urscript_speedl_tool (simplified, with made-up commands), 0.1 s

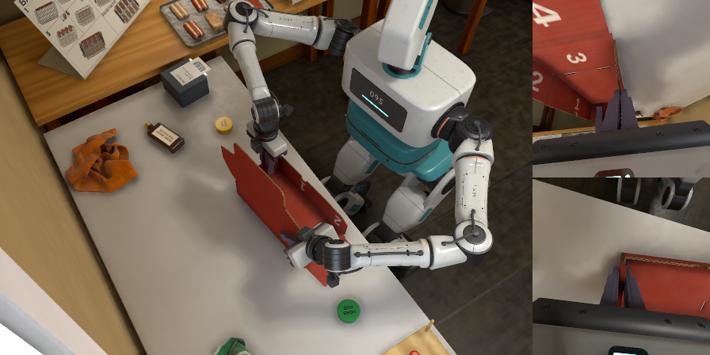R -42 1355 918, -1 100 -2, 61 -1 -80, 10. L 9 1313 674, -43 69 58, -80 0 -60, 2. Base. Camera 1388, -3 84 55, 100 3 0

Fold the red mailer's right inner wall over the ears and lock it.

right: speedl(in_tool([0.003, -0.019, 0.017, 0.00, 0.00, 0.00]), a=5)
right: rq_move(237)
left: speedl(in_tool([0.000, 0.000, 0.000, 0.00, 0.00, 0.00]), a=5)
left: rq_move(255)
set_base([0.000, 0.000, 0.00])
